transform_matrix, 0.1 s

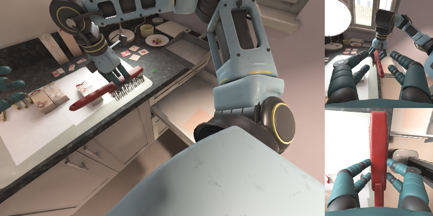R 454 -169 1025, 1 -17 -98, -100 -9 0, 29, tips 19 -22 130, 19 23 130, -19 22 131, -19 -23 130. L 475 51 1148, -7 -100 -6, -99 6 15, 44, tips 19 30 131, 19 -30 131, -19 -30 131, -19 30 131. Camera 106 -49 1340, 41 -40 -82, -69 -72 0
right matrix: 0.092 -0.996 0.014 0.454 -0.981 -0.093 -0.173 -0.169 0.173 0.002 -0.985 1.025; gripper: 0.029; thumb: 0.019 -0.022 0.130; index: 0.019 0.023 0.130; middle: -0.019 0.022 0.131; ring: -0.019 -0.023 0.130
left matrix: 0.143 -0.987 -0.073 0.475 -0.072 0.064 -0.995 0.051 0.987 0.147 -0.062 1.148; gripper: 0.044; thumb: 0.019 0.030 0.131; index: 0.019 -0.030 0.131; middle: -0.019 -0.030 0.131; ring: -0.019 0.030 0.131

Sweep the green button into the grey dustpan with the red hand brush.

right matrix: 0.283 -0.958 0.047 0.458 -0.943 -0.287 -0.166 -0.185 0.172 0.003 -0.985 1.029; gripper: 0.014; thumb: 0.019 0.004 0.118; index: 0.019 -0.017 0.108; middle: -0.019 -0.017 0.108; ring: -0.019 0.018 0.107
left matrix: 0.313 -0.949 -0.049 0.460 -0.071 0.028 -0.997 0.020 0.947 0.315 -0.059 1.134; thumb: 0.019 0.031 0.131
